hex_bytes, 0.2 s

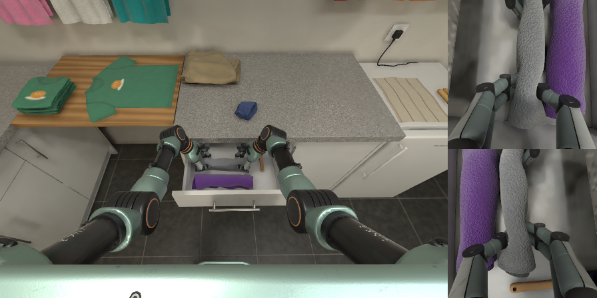R 68 777 450, -46 88 8, 0 -9 100, 14, tips 0 -22 145, 12 9 147, -12 9 145. L -74 776 450, 46 89 8, 1 9 -100, 12, tips 0 20 145, 12 -9 147, -12 -9 146. Base. Head 0 56. Camera 829, 0 83 55, 100 0 0

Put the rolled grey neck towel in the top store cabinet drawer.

7EE82E8207B37E57DAFF68008008008008008008008008007EE7D581F8467E6823FFB800800800800800800800800800800800800800800
